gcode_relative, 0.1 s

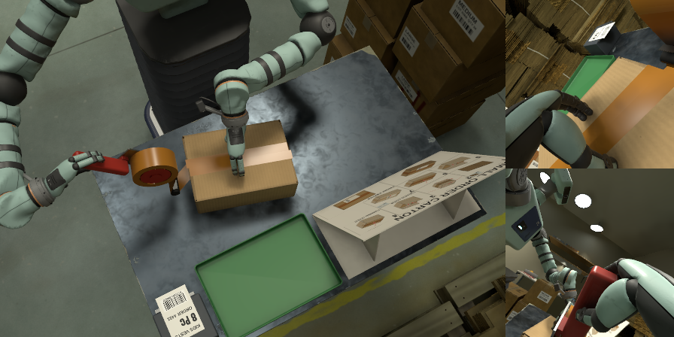R 376 -374 1057, -19 82 -54, 14 57 81, 16, tips 8 24 103, 18 53 105, 4 53 105. L 457 -70 916, 1 0 -100, -96 28 -1, 65, tips 13 0 104, 18 -77 105, 4 -78 105. Base. Camera 912 -281 2092, -32 19 -93, 46 89 2

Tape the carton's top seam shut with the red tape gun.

T1 G91 G1 X5.0 Y2.3 Z7.1 A-3.6 B0.5 C-1.1 S1.3
T2 G91 G1 X0.0 Y0.0 Z0.0 A0.0 B0.0 C0.0 S62.1
T2 M100 (thumb) -0.5 -1.1 0.4
T2 M100 (middle) -0.2 0.0 1.0
